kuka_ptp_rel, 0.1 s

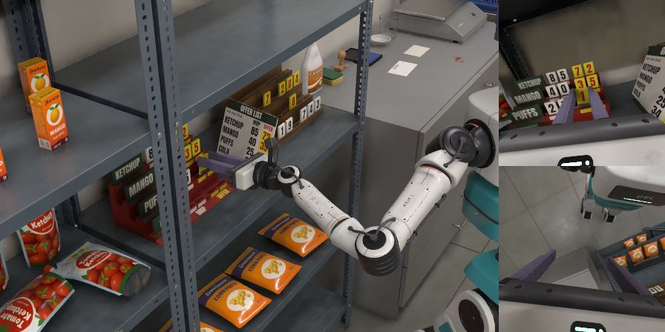R joints 161 29 -118 85 -32 109 -129, 334 -165 346, 0 0 -100, 0 100 0, 128. L joints 127 127 -125 112 0 -26 -117, 426 709 110, 83 55 -8, 54 -83 -10, 31. Torso joints 332. Base. Camera -1036 1142 1040, 79 -30 -53, -37 -93 -3

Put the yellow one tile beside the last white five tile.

R: PTP_REL {A1 -0.04, A2 -0.05, A3 0.00, A4 -0.06, A5 0.00, A6 0.00, A7 -0.02}
L: PTP_REL {A1 0.01, A2 -0.04, A3 -0.04, A4 -0.05, A5 -0.02, A6 0.01, A7 0.03}
L: GRIP(19.8)
